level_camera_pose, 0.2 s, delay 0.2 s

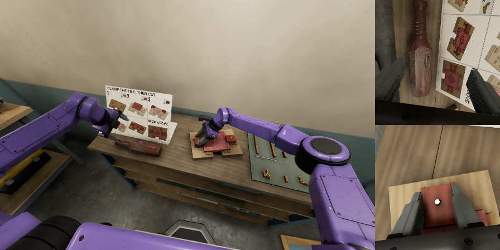R 64 579 424, -56 82 -6, -10 0 99, 43. L -319 444 390, 4 92 39, 33 -38 87, 94. Base. Camera 649, 0 73 68, 100 0 0
R516645356444582494490500599043 L420611347504592539533462587094 B500500500

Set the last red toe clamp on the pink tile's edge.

R516645356444582494490500599033
